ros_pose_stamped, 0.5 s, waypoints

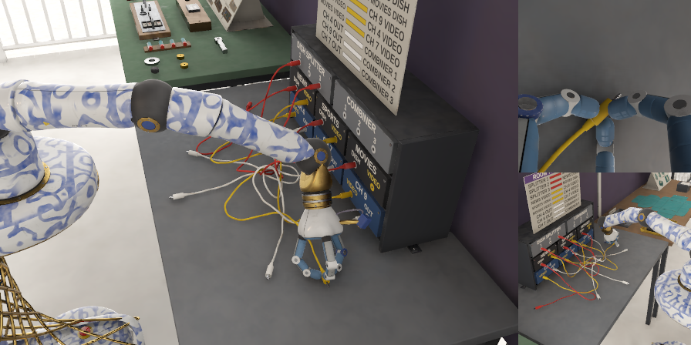R 645 -342 826, -6 -55 -83, -90 -33 28, 12, tips 0 -14 131, 11 6 130, -12 8 132. Base. Camera 316 -970 1628, 23 76 -60, 96 -29 -1
pose: {position: {x: 0.6446, y: -0.3422, z: 0.8262}, orientation: {x: 0.805, y: -0.518, z: 0.129, w: 0.259}}
gripper: {position: 0.0115}
thumb: {thumb_x: 0.0000, thumb_y: -0.0144, thumb_z: 0.1314}
index: {index_x: 0.0110, index_y: 0.0061, index_z: 0.1304}
middle: {middle_x: -0.0121, middle_y: 0.0076, middle_z: 0.1319}
base: {forward: 0.0000, left: 0.0000, turn_left: 0.000}

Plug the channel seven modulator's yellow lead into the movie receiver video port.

pose: {position: {x: 0.6434, y: -0.3404, z: 0.8437}, orientation: {x: 0.809, y: -0.510, z: 0.129, w: 0.261}}
gripper: {position: 0.0000}
thumb: {thumb_x: 0.0000, thumb_y: -0.0127, thumb_z: 0.1302}
index: {index_x: 0.0091, index_y: 0.0059, index_z: 0.1315}
middle: {middle_x: -0.0091, middle_y: 0.0037, middle_z: 0.1299}
